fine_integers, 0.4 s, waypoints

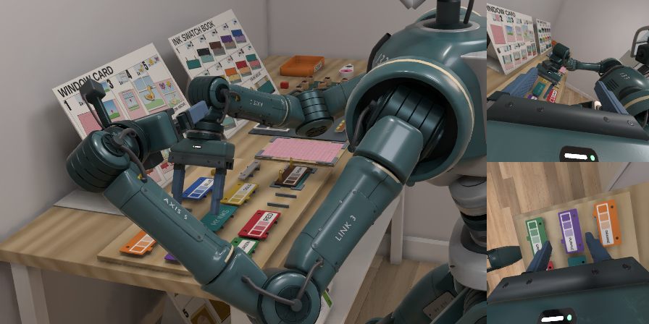R 434 162 91, -1 44 -90, 100 2 0, 65. L 390 317 311, 8 -99 -7, -94 -10 33, 110. Base. Camera -123 1216 652, 37 -85 -37, -92 -38 -5
43373,16227,9127,-19521,-19858,-4454,6517,39007,31670,31064,14592,-9511,9867,11000,0,0,0

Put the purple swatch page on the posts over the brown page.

44031,18807,6180,-19545,-19823,-4572,6517,39021,31675,31091,14588,-9507,9866,11000,-7,5,0
